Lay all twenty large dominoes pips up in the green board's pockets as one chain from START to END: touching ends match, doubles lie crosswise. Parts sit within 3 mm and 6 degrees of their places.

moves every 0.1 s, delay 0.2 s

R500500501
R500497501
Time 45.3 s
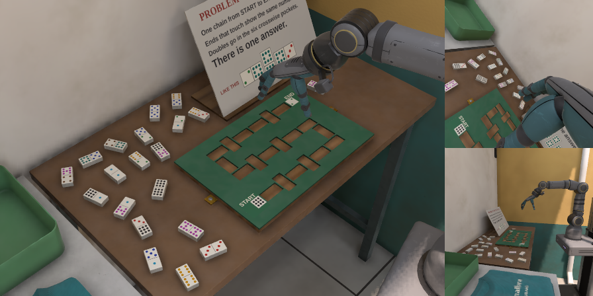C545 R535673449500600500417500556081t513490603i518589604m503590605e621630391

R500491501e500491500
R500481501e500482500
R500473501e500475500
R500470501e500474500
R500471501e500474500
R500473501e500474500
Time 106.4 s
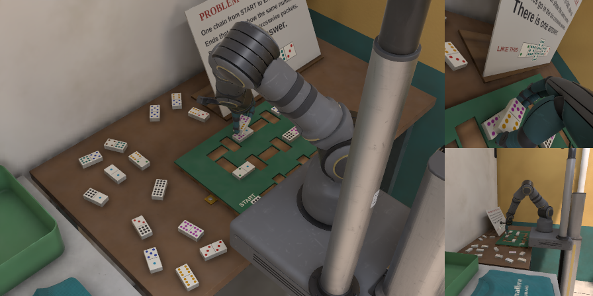C545 R514739504500600500550500587049t513508604i517570605m503570605e514633428

R478511481500515500500
R486513489499509500500
R493514495499505500500t500517498i500489499m500495499
R498513499t501519497i500488498m500494499
R500509500
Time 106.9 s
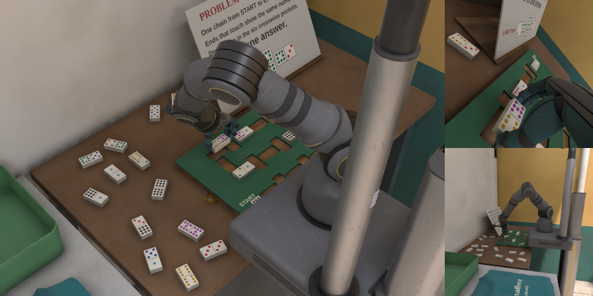C545 R502742493500600500571500570049t513508605i518570605m503570605e509638425

R500505501t501519497i500487498
R500501501t501518498i500488499
Rt501516498i500490499m500495499
Rt500514499i499491500
Rt500513499m500496500
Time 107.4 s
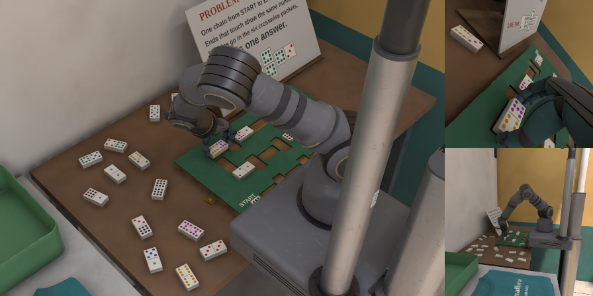C545 R502746493500600500572500569049t513508605i518570605m503570605e508640426

Rt500512499i499492500
Rt501514498i500490499
R501500501t501517498i500489499m501494499
Ri500488499
Rt501516498i500489499
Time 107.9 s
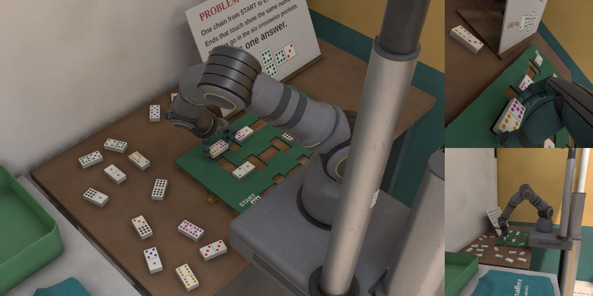C545 R502746493500600500572500569049t513508604i517570605m503571605e508640426

Rt501515499i500490499m500495499
hold
Rt501514499i499491499
R500500501m500496499
R501502501500501500500t501515498i499490499
R501504501500502500500t501516498i500490499
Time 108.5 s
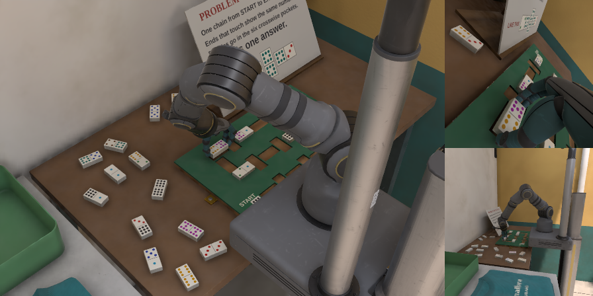C545 R502746493500600500572500569049t513508605i518569605m504570605e508640426

R501506501m500495499
R500506501
R500504501t501515499
Rt501514499i500491499m500496500
hold
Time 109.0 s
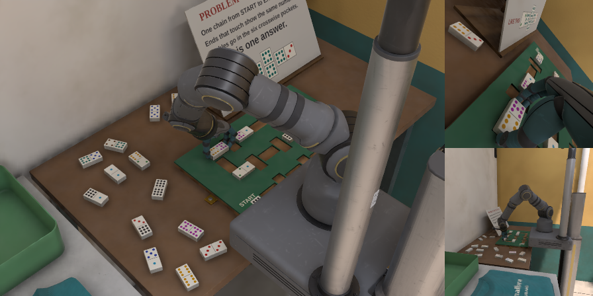C545 R502748493500600500573500568049t513508604i518569605m504570605e507642427

hold
R501500501500499500500t500508500i500495500m500498500
Rt500501500i500499500m500499500
R500500501t500499500i500501500m500501500
R500499501t500499500i500502500m500502500
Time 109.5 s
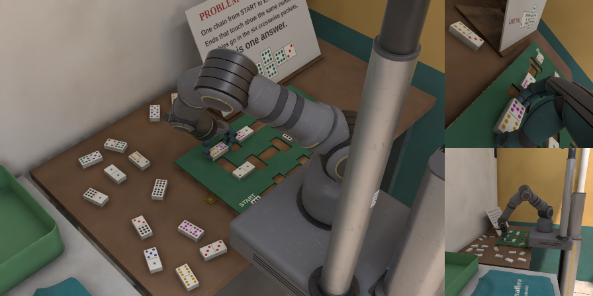C545 R502748493500600500573500569050t513507605i518570605m504570605e507642427

R500498501t500499500i500503500m500503500
R500496501t500498500i500503500m500503500
R500492500t500493500i500508500m500508500
R500487501500499500500t500492500i500509500m500509500
R496480508500496500500
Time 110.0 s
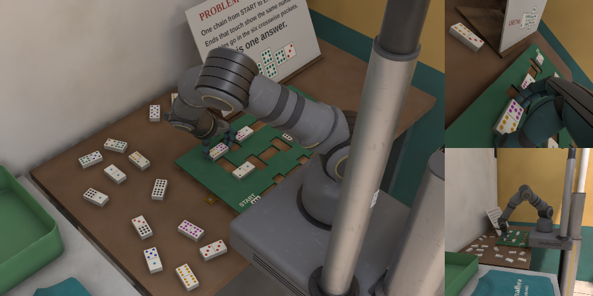C545 R502747493500600500573500569058t513504605i518575605m503575605e507641426

R490477517500493500500m500503500
R481481531500488500500
R473489542500483500500
R467496553500477500500
R463499561500473500500
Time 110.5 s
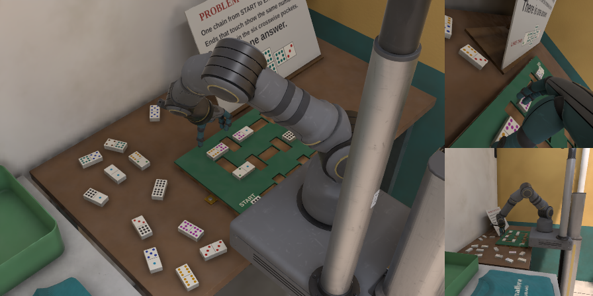C545 R496739502500600500563500578072t513497605i518581605m503581605e509639430

R462500566500470501500
R463500568500468501500
R468501565500467501500
R473504560501468501500
R480509551501473501500
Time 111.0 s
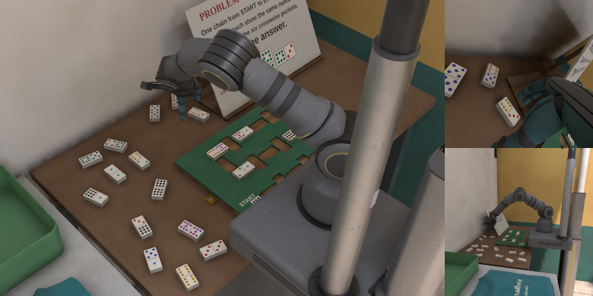C545 R480739529501600499524501597072t513497605i518581605m503582605e509646449

R485514541501478501500
R491517528500484501500
R494516517500489501500
R497511508
hold
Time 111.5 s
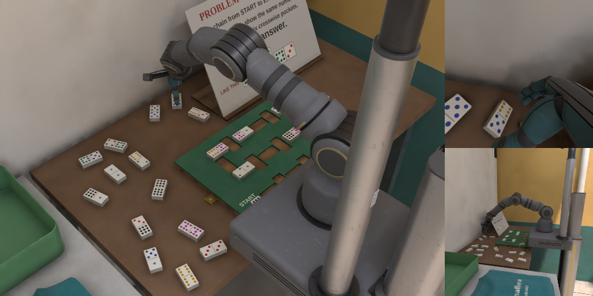C545 R474744546501600500492500600072t513497605i518581605m503582605e514655464

hold
hold
R501500500500500501500
hold
R500504501t500505500i500495500m500494500
R500512501t500511500i500489500m500489500
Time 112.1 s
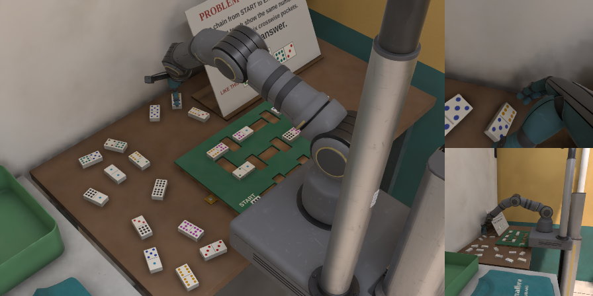C545 R473746547500600500490500600072t513497605i518581605m503582605e514656465

R500517500t500511500i500488500m500488500
R501516500t500502500i500499500m500499500
R500509500t500508500i499495500m500497500
Rt500503500i500498500
Rt500510499i500492499m500495499
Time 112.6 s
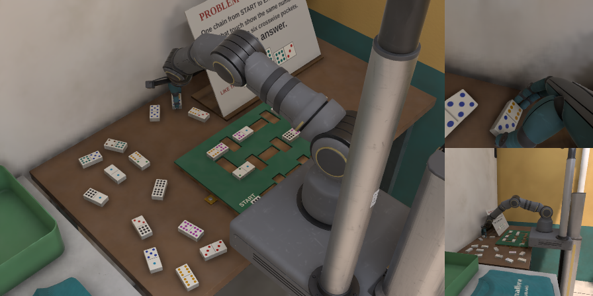C545 R473751547500600500490500600054t513506605i518572606m503572605e513660466

Rt501516498i500489499m500494499
Rt501518498i500488499m500494499
Rt501519498i499487499m500492499
Rt501518498
R500498500t501517498i499488499m500493499
R500495500t501516498i500489499
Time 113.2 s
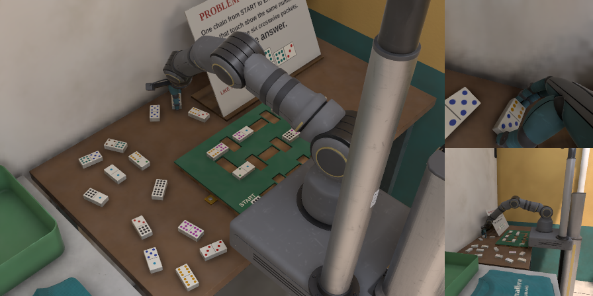C545 R473752547500600500490500600049t513508605i518569605m503570605e513660466

R500489500i500490499m500494499
R501483496500498500500t501515498
R503477488500495500500i500491499m500495499
R508474477500488500500t500514499
R518473467500481500500t500513499i500492499
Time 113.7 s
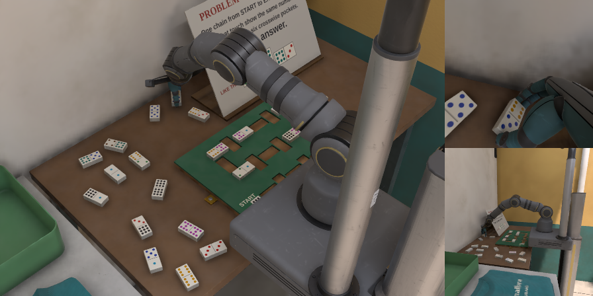C545 R473747545500600500488500599049t513508604i518569605m503570605e514655464

R530479461500473500500t500512499
R541488458499467499500i500493500m500496500
R547496458499463499500
R551499460499462500500
R550499465499463500500t501513499e581480522
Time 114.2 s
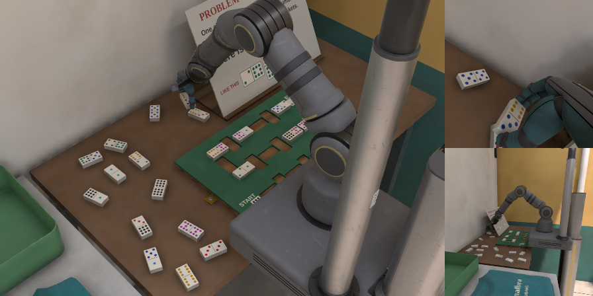C545 R486739529501600500451500587050t513508604i518570605m503570605e529635462

R546498471499466501500t501514499i499491499m500495499e579489519
R542498476500469501500e565495511
R545499477500469501500e547495502
R552501474499466500500t501513499i500492499e530494495
R558502472498462499500
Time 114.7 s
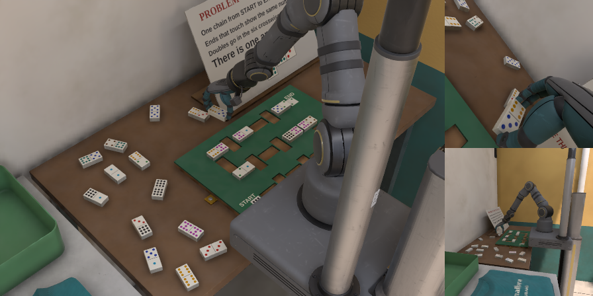C545 R506738517500600502414499552049t513508604i517569605m503570605e558628468

R562502472498461499500
R564502473499460499500
R564501475499461499500
R564500476499460499500t500512499
R564500477499461499500i500493499
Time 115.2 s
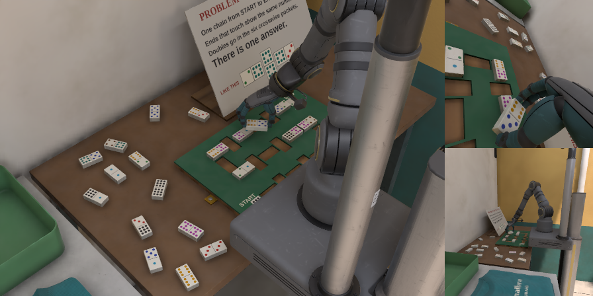C545 R533739505500600501400500496049t513508604i518569605m503570605e566627466

R562500478499462499500i500493500e516506504
R558501479499465499500e513506505
R549503483499470499500e506506506
R540506486499475499500e499507509
R529509491499482499500e495508511
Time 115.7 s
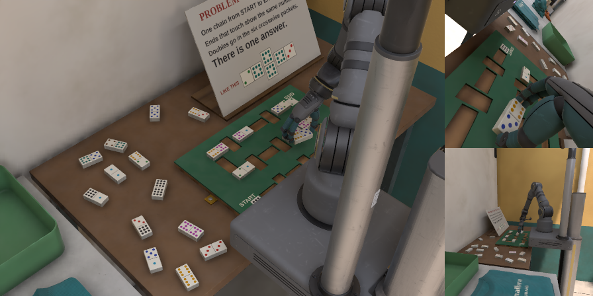C545 R558739495499600501417500445049t513508604i518569606m503570605e571628467

R519513494499488499500t500514499i500492499e493510512
R510514497e492510512
R504515499500497499500m501495499e493510511
R501511500t501513499e495507508
hold
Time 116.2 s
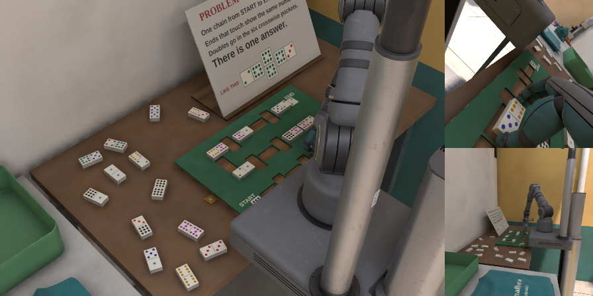C545 R566744492500600500428500431049t512508604i518569605m503570605e569632472

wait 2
Rt500512499m500496499
R500501500i499493500
R499502500500501500500
R499504500e496503503
R499505500t501514499i500492499e494504505
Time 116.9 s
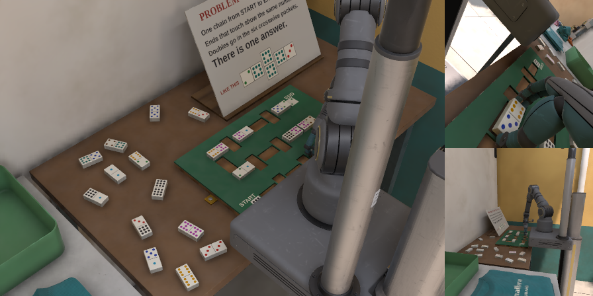C545 R567746492500600500428500430049t513508604i518569605m504570605e568633473

R499506500t501515499i500491499m500495500e494505505
Re497504504
R499503500
Rt501514499
hold
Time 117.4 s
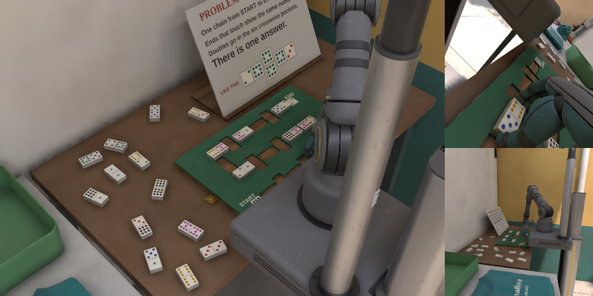C545 R566748492500600500428500431049t513508604i518569605m504570605e566635474

Rt501513499i500492499
R500500500
hold
hold
hold
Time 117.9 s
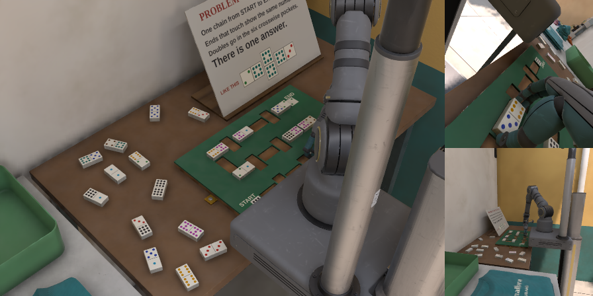C545 R566748492500600500428500431049t513508604i518569605m504570605e566635474

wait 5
Rt501506500i500496500m500498500
R500500501500499500500t500499500i500499500m500499500
Ri500501500m500501500
Rt500499500i500502500m500502500
R500498500t500499500i500503500m500503500
R500497500t500498500i500503500m500504500
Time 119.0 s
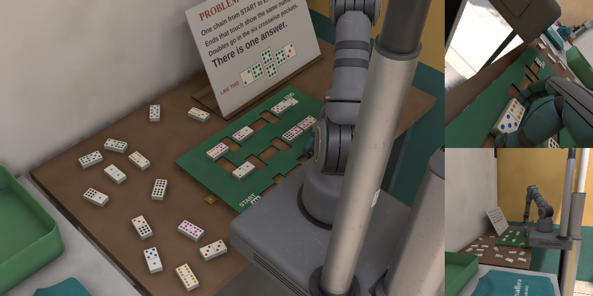C545 R566748492500600500428500430053t513505604i518571605m504571605e566635474

R499492500t500493500i500508500m500508500
R499487500t500494500
R499481500
R500479501t500499500
R500485500
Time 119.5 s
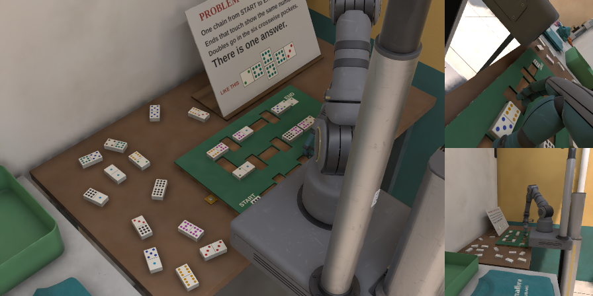C545 R566744492500600500428500430067t513500605i518579605m503579605e565632472

hold
R500498500
hold
hold
R491497498t500506500i500494500m500494500
R480495494t500511500i500489500m500489500
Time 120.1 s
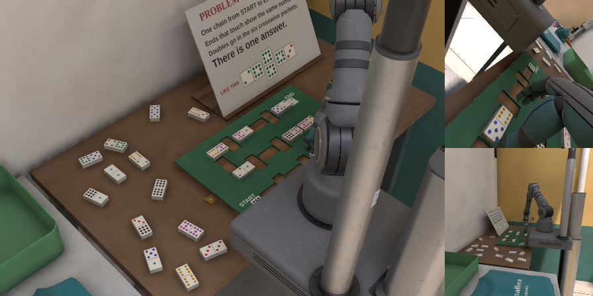C545 R566740492500600500428500430067t513499605i518579605m503579605e565630470

R465495489t500505500i500497500m500498500
R453498485500501500500t500501500i500499500m500499500
R440500480t500503500i500497500m500497500
R432500476500502500500t500506500i499495500m500496500
R428499473500502500500t500501500i500498500m500498500
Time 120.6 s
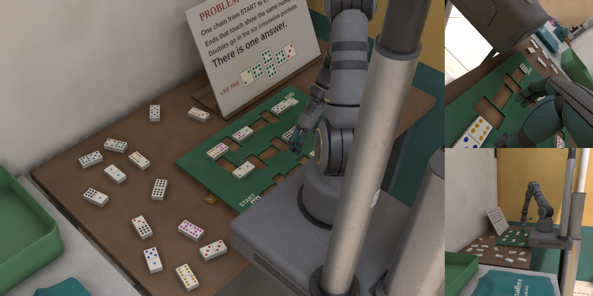C545 R551739487500600500428500431054t513506605i518572605m503573605e560626466

R428499471500503501500t500502500i500498500m500499500e482492486
R429499468499504501500t500508499i500494499m500496499e484494487
R430500466500504501500t500502500i500498500m500499500
R431500462500505501500t500499500i500501500m500499500
R433499459500506501500
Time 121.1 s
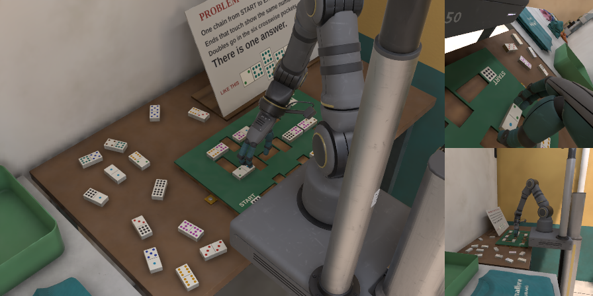C545 R520739474501600500425501434040t513514604i518566605m504568605e551623459

R437499454500507501500
R440499450500508501500
R444500446500509501500
R448499442500510501500
R452499439500511501500
